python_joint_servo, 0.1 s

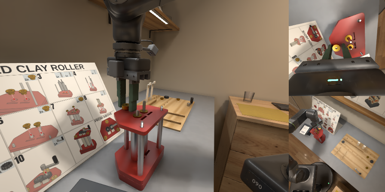R joints 14 33 79 0 68 129, 537 -184 170, 0 0 -100, -61 79 0, 32. Torso joints 424. Base. Camera 561 150 291, -20 -94 -28, -98 19 4
arm.servo_j([0.238, 0.567, 1.383, -0.002, 1.189, 2.243])
arm.gripper.move(0.032)
torso.move(0.424)
base.move(0.000, 0.000, 0.000)

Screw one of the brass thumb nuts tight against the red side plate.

arm.servo_j([0.240, 0.567, 1.384, -0.001, 1.188, 1.716])
